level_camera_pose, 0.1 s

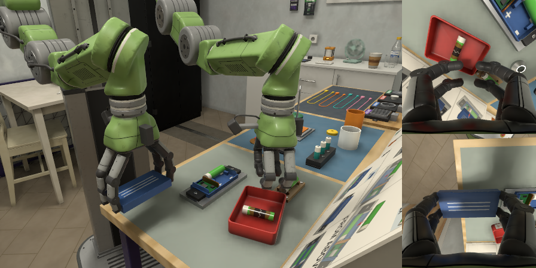R -124 301 450, 0 100 0, 67 0 74, 106, tips 18 -61 148, 18 60 147, -18 60 147, -18 -61 147. L 136 316 483, 0 100 -1, -1 1 100, 19, tips 18 18 130, 18 -17 131, -18 -17 130, -18 18 130. Base. Camera 386, -1 40 92, 100 2 0
R469575363500600500567500574106t500500500i500500500m500500500r500500500 L534579371500600499499501600019t500500500i500500500m500500500r500500500 B500500500

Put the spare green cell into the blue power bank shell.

R469575363500600500567500574091t500522502i500459498m500459499r500546498 L539578376499600500473500596019t500499500
